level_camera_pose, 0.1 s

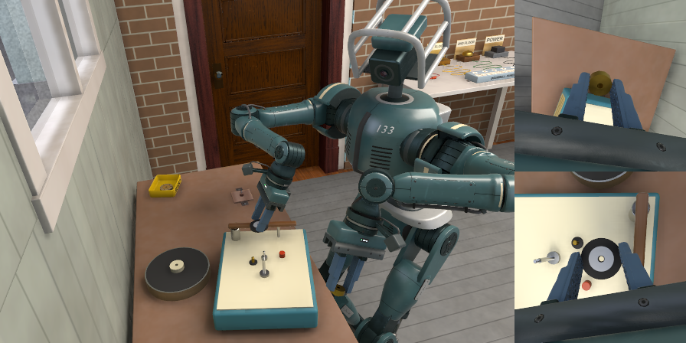R -34 648 862, -43 90 -10, -23 1 97, 45. L 128 588 565, -34 89 -31, -90 -40 -17, 27. Base. Camera 818, -3 50 87, 100 6 0
R491662465457590490477501597045 L532647391466589469410460483027 B500500500

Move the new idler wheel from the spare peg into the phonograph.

R493664457455589491483501599035 L532647391466589470410460483000
